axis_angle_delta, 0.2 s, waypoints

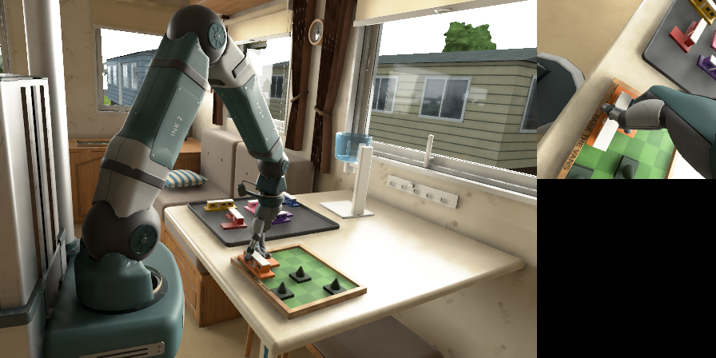R 379 185 39, -2 -60 -80, 3 80 -60, 0, tips 61 46 114, 21 42 116, 5 43 114. Base. Camera 74 -571 449, 36 90 -25, 93 -35 7

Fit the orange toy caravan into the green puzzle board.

position: 0.0 0.0 -0.4; thumb: -0.6 0.6 0.0; index: 0.0 -0.1 -0.1
